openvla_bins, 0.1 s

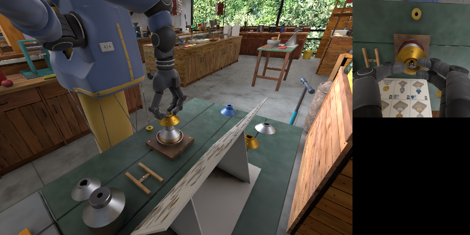R -31 -12 611, 3 85 52, 66 -41 63, 24, tips 0 -24 159, 15 22 160, -15 22 160. Base. Camera 452, -3 -85 -52

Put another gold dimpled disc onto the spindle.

128 128 128 128 128 128 15 128 128 128 128 128 128 128 128 128 128 128 128
